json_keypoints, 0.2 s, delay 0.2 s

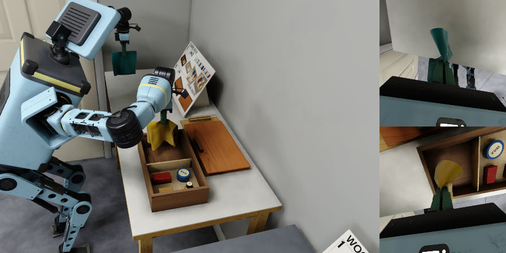R 479 -296 178, 0 0 -100, -15 -99 0, 3. L 474 319 232, -1 0 -100, -12 -99 0, 3. Base. Camera 85 -1303 920, 38 73 -58, 91 -41 7
{"right": {"points": [478.3, -296.0, 297.6, 480.6, -284.6, 177.6, 477.0, -307.7, 177.7]}, "left": {"points": [475.8, 319.3, 352.5, 472.8, 308.1, 232.5, 475.6, 330.9, 232.5]}, "base": [0.0, 0.0, 0.000]}

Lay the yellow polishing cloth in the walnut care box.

{"right": {"points": [479.8, -293.2, 241.0, 482.5, -280.6, 121.0, 478.6, -305.3, 120.9]}, "left": {"points": [475.7, 319.2, 352.6, 472.8, 308.7, 232.6, 475.4, 330.1, 232.6]}, "base": [0.2, 0.2, 0.000]}
